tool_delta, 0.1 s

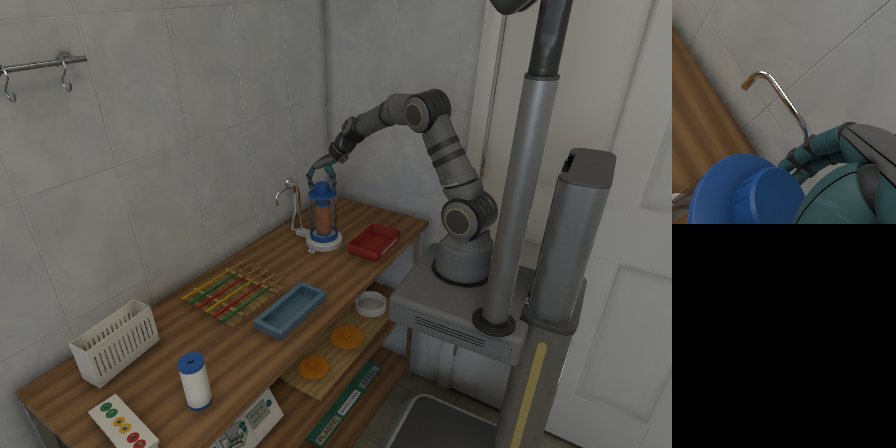R -54 576 1302, 1 100 -1, -94 1 34, 64, tips 12 1 104, 17 78 105, 3 77 105. Base. Camera 783, -1 48 88, 100 2 0

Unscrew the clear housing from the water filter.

R499500501500500560501t500499500i500499500m500500500
